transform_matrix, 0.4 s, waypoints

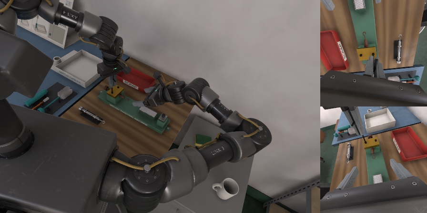R 506 -150 127, 21 74 -64, 96 -28 0, 92. L 520 -7 147, -1 0 -100, -81 59 0, 5. Base. Camera -79 -260 790, 64 2 -76, 21 -96 16
right matrix: 0.178 0.961 0.213 0.506 0.616 -0.277 0.737 -0.150 0.767 0.000 -0.641 0.127; gripper: 0.092
left matrix: -0.592 -0.806 -0.006 0.520 -0.806 0.592 -0.003 -0.007 0.006 0.004 -1.000 0.147; gripper: 0.005
base: 0.000 0.000 0.000

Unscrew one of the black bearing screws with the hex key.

right matrix: 0.178 0.961 0.213 0.506 0.616 -0.278 0.737 -0.150 0.767 0.000 -0.642 0.127
left matrix: -0.997 0.074 -0.010 0.518 0.074 0.997 0.000 -0.003 0.010 -0.001 -1.000 0.147; gripper: 0.000
base: 0.000 0.000 0.001
